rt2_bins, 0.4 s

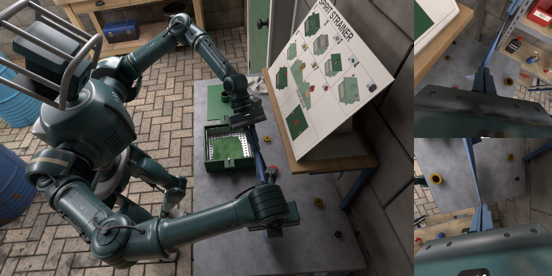R 622 -264 292, 11 20 -97, 97 17 15, 2. L 575 -26 287, 31 -67 -67, -91 -42 1, 2. Base. Camera 571 -500 928, -19 61 -77, 98 13 -13

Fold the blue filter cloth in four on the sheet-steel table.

0 136 129 123 128 128 128 255 134 126 123 128 129 164 255 128 128 128
